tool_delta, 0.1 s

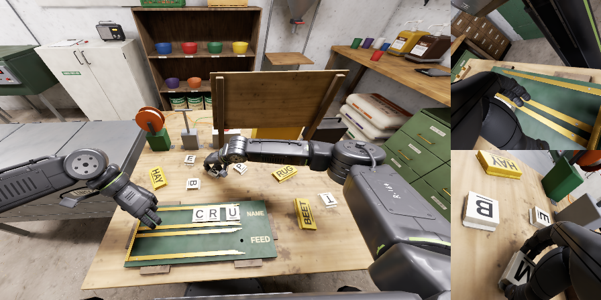R -48 519 370, 0 100 0, -84 0 54, 43, tips 13 12 104, 20 67 105, 5 67 105, -8 34 55, -18 33 50. L -223 438 154, 0 100 1, -88 0 47, 56, tips 13 -5 104, 20 -74 105, 6 -74 105, -9 -34 56, -18 -33 50. Base. Camera 538, 0 72 69, 100 0 0

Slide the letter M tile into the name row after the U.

R500500501500500500497t499499500i500495500m500501500r500500500l500500500 L500500500500500500501t500500500i500500500m500499500l500500500 B500500500
